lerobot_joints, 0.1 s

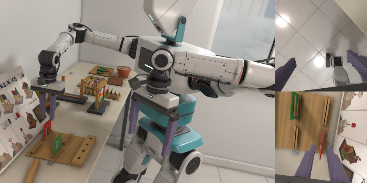R joints 99 38 -108 88 -82 78 3, 512 -208 108, -1 0 -100, 71 -70 0, 29. L joints 139 60 -125 116 -66 89 -123, 380 290 254, 0 0 -100, 14 -99 -1, 128. Torso joints 365. Base. Camera 854 774 675, -60 -71 -37, -80 59 15
{"right_j1.pos": 99.5, "right_j2.pos": 37.5, "right_j3.pos": -108.1, "right_j4.pos": 88.3, "right_j5.pos": -81.8, "right_j6.pos": 78.5, "right_j7.pos": 3.1, "right_grip.pos": 23, "left_j1.pos": 139.0, "left_j2.pos": 60.3, "left_j3.pos": -124.6, "left_j4.pos": 116.3, "left_j5.pos": -65.9, "left_j6.pos": 89.4, "left_j7.pos": -123.2, "left_grip.pos": 100, "t1.pos": 365.2, "forward.pos": 0.0, "left.pos": 0.0, "turn_left.pos": 0.0}

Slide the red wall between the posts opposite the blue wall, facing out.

{"right_j1.pos": 98.9, "right_j2.pos": 38.1, "right_j3.pos": -108.2, "right_j4.pos": 88.8, "right_j5.pos": -82.4, "right_j6.pos": 77.4, "right_j7.pos": 3.2, "right_grip.pos": 17, "left_j1.pos": 139.0, "left_j2.pos": 60.2, "left_j3.pos": -124.6, "left_j4.pos": 116.3, "left_j5.pos": -65.8, "left_j6.pos": 89.4, "left_j7.pos": -123.2, "left_grip.pos": 100, "t1.pos": 365.1, "forward.pos": 0.0, "left.pos": 0.0, "turn_left.pos": 0.0}
